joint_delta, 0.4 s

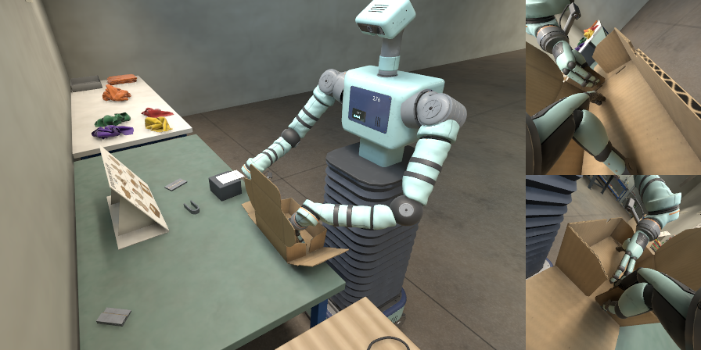R joints 26 25 -28 79 91 -85 -41, 429 -125 809, 0 0 -100, 5 100 0, 0, tips 13 35 104, 18 44 105, 6 44 104. L joints 33 21 -53 78 70 -56 -16, 408 4 778, 1 -1 -100, -29 96 -1, 81, tips 13 31 90, 17 -110 90, 4 -111 90. Torso joints 337. Base. Camera 908 751 1576, -41 -77 -50, -87 49 -4

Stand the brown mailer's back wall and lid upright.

R493497501493491512497500t505528485i498483491m499491496 L506490495476490490517500t502499501i500500500m494517508 B500500500
